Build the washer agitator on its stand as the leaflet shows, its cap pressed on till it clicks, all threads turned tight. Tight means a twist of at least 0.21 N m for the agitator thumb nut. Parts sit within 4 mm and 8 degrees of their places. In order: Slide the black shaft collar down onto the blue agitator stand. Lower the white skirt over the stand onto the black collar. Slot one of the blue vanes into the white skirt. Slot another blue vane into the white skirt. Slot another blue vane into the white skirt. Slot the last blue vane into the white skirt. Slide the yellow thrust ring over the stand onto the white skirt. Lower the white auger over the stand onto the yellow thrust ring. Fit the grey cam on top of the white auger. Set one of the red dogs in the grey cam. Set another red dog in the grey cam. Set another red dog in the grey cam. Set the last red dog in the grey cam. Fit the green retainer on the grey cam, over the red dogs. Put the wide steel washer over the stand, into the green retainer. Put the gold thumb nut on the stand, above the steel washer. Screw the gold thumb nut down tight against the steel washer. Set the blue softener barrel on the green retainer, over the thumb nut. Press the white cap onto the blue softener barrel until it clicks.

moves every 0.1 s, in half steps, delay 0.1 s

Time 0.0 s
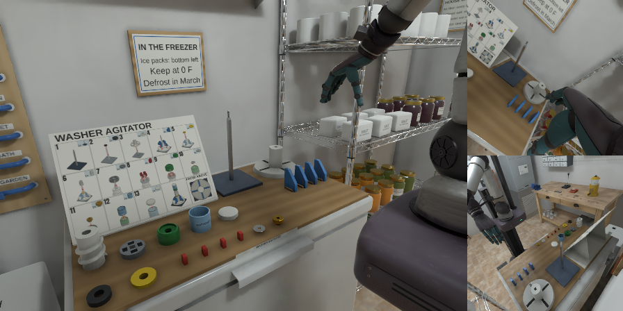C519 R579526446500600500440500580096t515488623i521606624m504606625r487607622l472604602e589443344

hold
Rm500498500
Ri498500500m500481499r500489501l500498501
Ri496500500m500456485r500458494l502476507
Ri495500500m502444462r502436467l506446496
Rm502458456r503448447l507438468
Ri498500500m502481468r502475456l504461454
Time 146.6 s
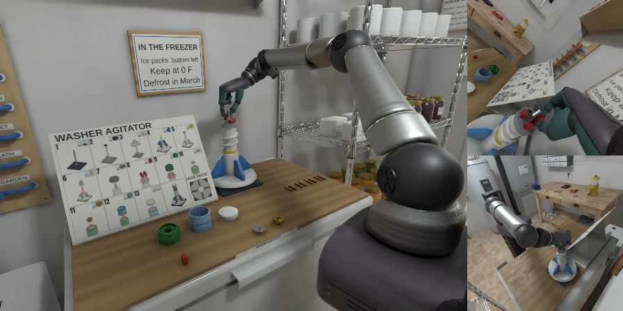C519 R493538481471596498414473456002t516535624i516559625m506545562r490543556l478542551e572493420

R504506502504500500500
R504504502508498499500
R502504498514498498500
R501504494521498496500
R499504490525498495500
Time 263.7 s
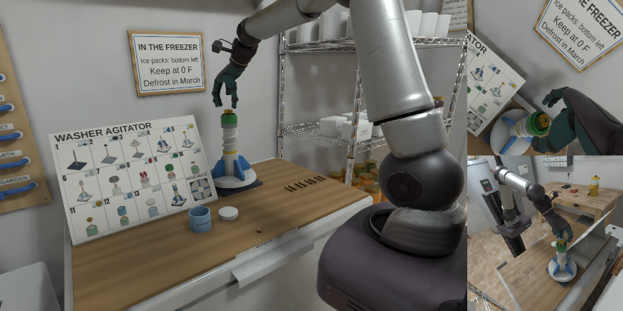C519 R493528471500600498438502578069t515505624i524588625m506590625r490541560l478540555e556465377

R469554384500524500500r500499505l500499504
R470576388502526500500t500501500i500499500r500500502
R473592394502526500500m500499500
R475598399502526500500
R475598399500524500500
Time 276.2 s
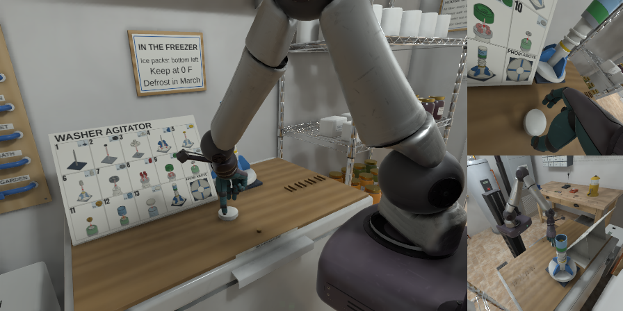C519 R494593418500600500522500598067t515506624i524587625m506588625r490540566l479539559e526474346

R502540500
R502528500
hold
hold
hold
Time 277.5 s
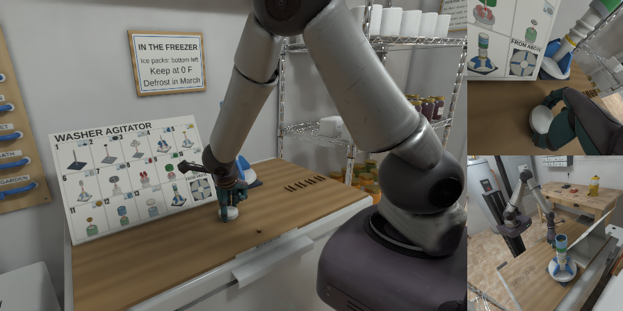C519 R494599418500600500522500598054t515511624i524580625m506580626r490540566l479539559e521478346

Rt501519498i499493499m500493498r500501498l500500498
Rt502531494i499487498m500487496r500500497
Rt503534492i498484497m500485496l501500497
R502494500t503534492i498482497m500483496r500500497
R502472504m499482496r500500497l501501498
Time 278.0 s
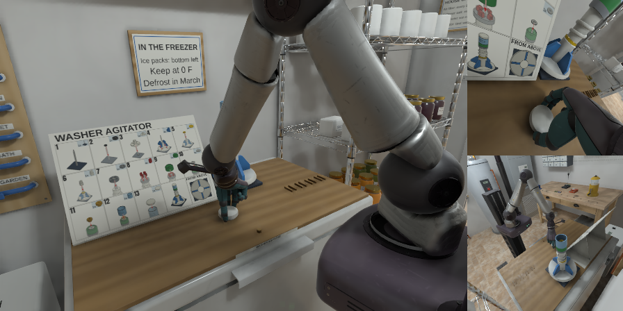C519 R494599418500600500522500598050t515514624i524580625m506579625r490540563l479539557e521478346

R503444510l500500498
R503412527500496500500r500500497l500500498
R505388543500492500500
R506374557500488500500t502534491m500484495r500501497l500501498
R505366563500486500500
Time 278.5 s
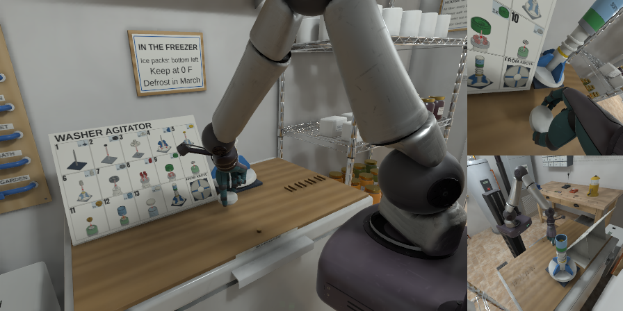C519 R494586422500600500519500598050t516514625i523579625m505578625r490540559l479540554e530471348

R507366565500486500500
R505364567500486500500i499482497r500501498l500501498
R505364567500486500500
R505364567500486500500
R507364567500486500500r500501499
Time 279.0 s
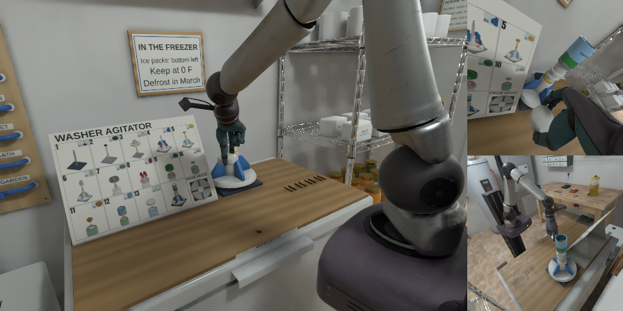C519 R494557437500600500509500600050t515514624i524579625m505579625r490541556l478542551e549462353

R507364567500486500500
R507364567500486500500
R507366567500486500500
R506370571500484502500
R506378577500482502500
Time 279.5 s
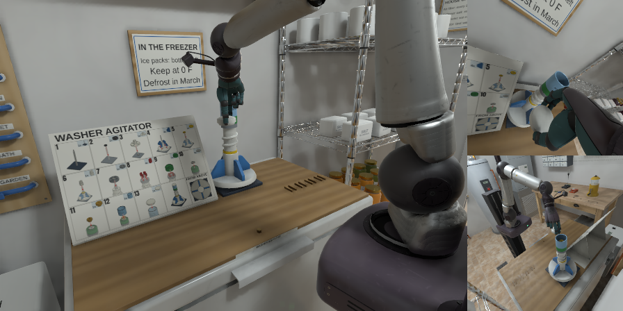C519 R494531450500600500500500600050t515514624i524579625m505579625r490542556l478542551e555461357

R508404593500484500500
R506436605500486500500
R506470607502488500500
R507494599502490502500
R507506579502492502500t501534492r499501500
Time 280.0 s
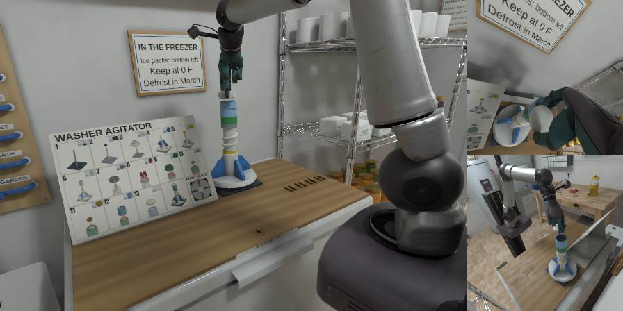C519 R495519467500600500491500600050t515514624i524579625m505579625r490542556l478542551e550463365

R508508559
R504506535500496500500
hold
hold
hold
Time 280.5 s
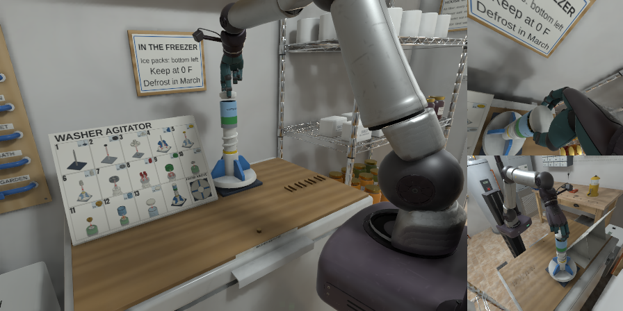C519 R495520477500600500487500599050t514514624i524579625m505579625r489543556l478542551e546467373

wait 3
R504500500
R504504498
R504508498498500502500
R502510498
R502510498
R502512498
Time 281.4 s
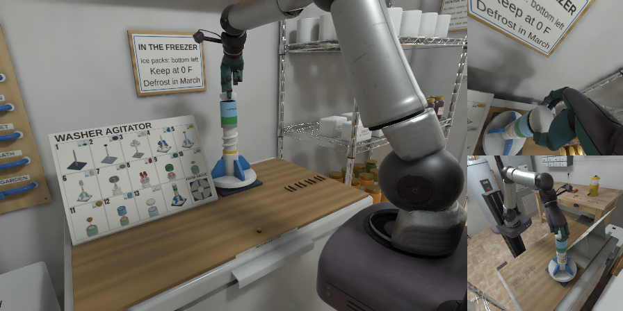C519 R496521477500600499487501599050t514514624i524579625m505579625r489543556l478542551e546467373

R502512498
R502512498
R502510498
hold
hold
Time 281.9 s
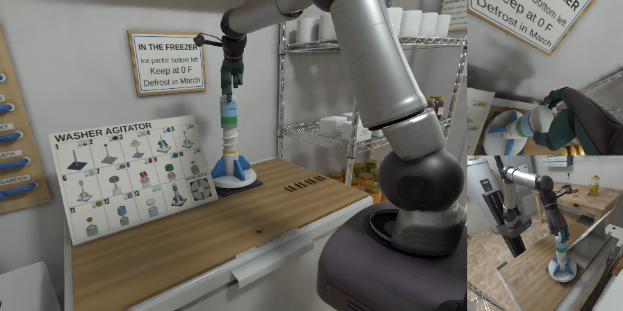C519 R495523477499600499487501599050t514514624i524579625m505579625r489543556l478542551e546467373

hold
R502508500
R502516500
R504524500
R504532500
R502538500
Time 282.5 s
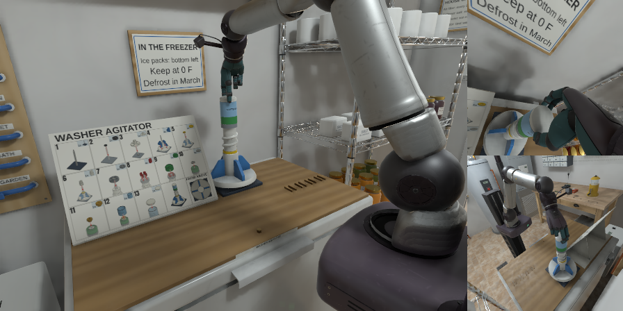C519 R495524477499600500487500599050t514513624i524578625m505578625r489543556l478542551e546467373

R502542498t503535491
hold
hold
R502538500
hold
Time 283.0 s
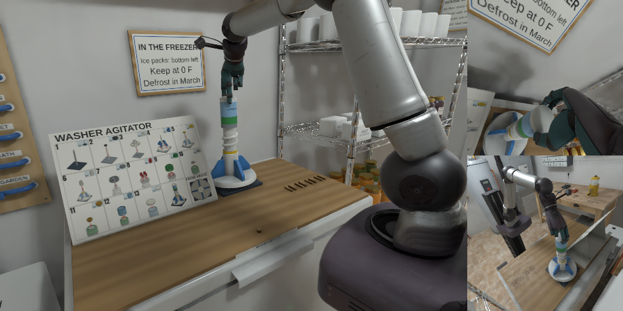C519 R495525477498600501487499599050t514513624i524578625m505578624r489543556l478542551e546467373

hold
R502516500
R502500498
R502496500
hold
R504498498
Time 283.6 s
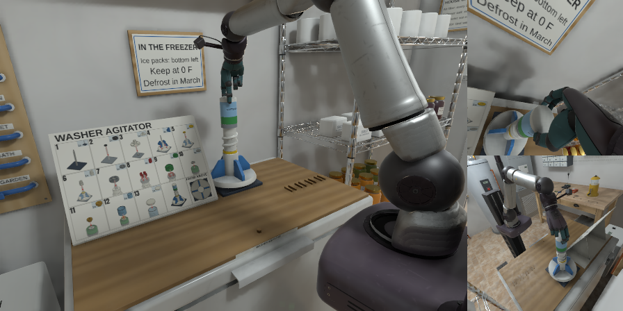C519 R495525477499600499487501599050t514513624i524578625m505578624r489543556l478542551e545467373

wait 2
Rt502518498i499491499m500492499
Rt500499500i500499500m500499500
Rt500498500i500502500m500502500
R502496498t500496500i500504500m500504500
R502478498t500491499i500511500m500511500r500499502l500499501
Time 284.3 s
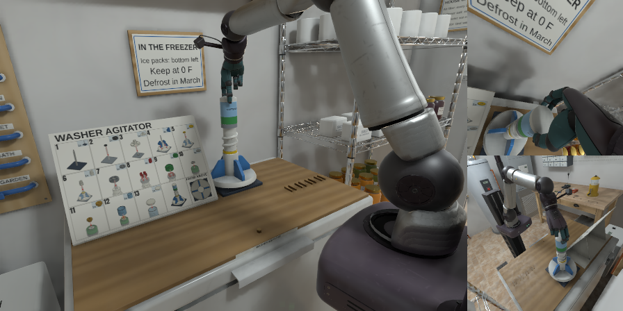C519 R496524477499600499487501599054t514510624i524579625m505579625r489543556l478542551e546467373

R505456492t501485500i500516500m500516501r500500504l501497503
R511442475500502502500t501490500i500511500m501511501r500499504l501498505
R521442452499502506500t501496500i499505500r500498507
R531448421499500510500
R542456398501500512500t500501500l500500502
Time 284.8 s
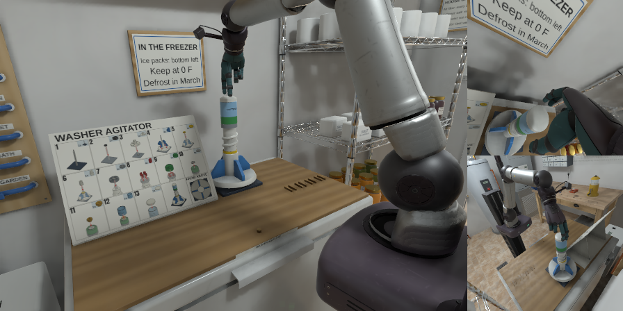C519 R496517474498600499488501599081t515498624i524594626m506594626r490542561l479539555e548465370

R545460386500500514500r500500502
R545464386500500514500l500500502
R541470400499500512500
R534476413499500510500r500500501l501500502
R527482435
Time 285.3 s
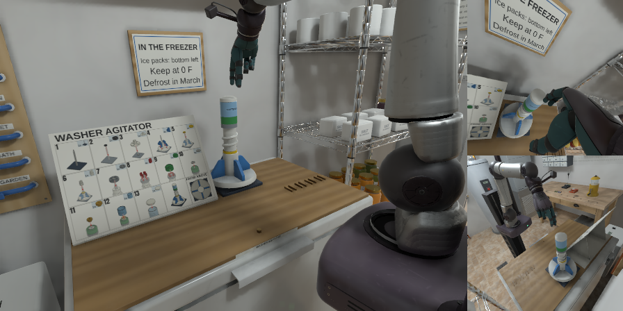C519 R504510454489599499488499599081t515499624i523594626m506594626r490540565l478539558e567458355

R520486450498500504500
R513492469
R508496485498500502500
hold
hold
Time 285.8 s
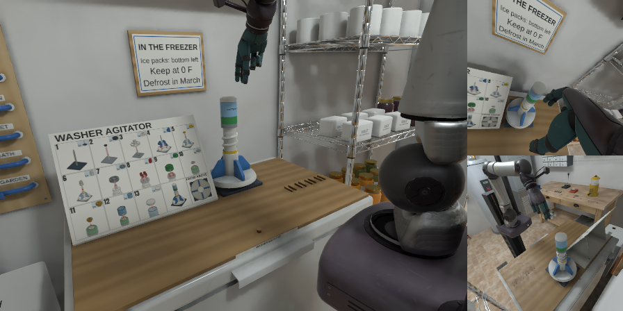C519 R507507444486599498488500599081t515499624i523594626m506594626r490540566l479539559e577458350

hold
hold
hold
hold
hold
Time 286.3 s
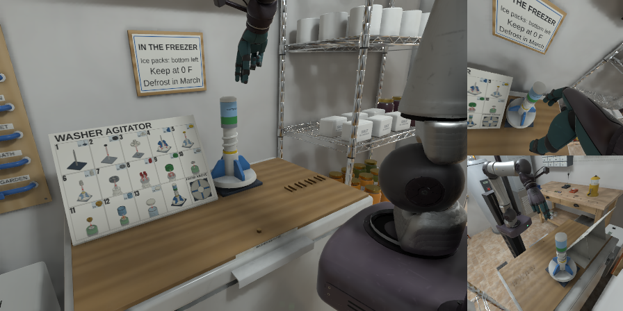C519 R507507444486599498488500599080t515499624i523594626m506594626r490540566l479539559e577458349

hold
hold
hold
hold
hold
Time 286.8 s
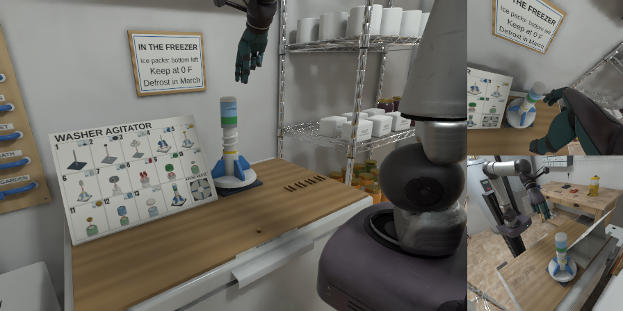C519 R507507444486599498488500599080t515499624i523594626m506594626r490540566l479539559e577458349

done
